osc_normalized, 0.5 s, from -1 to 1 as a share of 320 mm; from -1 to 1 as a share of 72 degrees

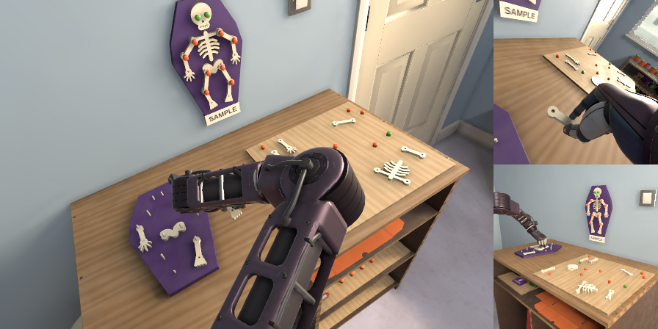R 136 -622 78, 16 -14 -98, -68 -73 0, 4, tips 13 25 105, 13 47 106, 6 37 60, -9 34 53, -18 33 48. Base. Camera -31 -194 640, 17 -70 -69, -99 -11 -13

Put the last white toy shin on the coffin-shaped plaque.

[0.001, -0.001, -0.001, 0.000, 0.000, 0.000, 1.00, 0.000, 0.000, 0.000, 0.000, 0.000, 0.000, 0.000, 0.000, 0.000, 0.000, 0.000, 0.000, 0.000, 0.000, 0.000, 0.260, 0.276, -0.001]
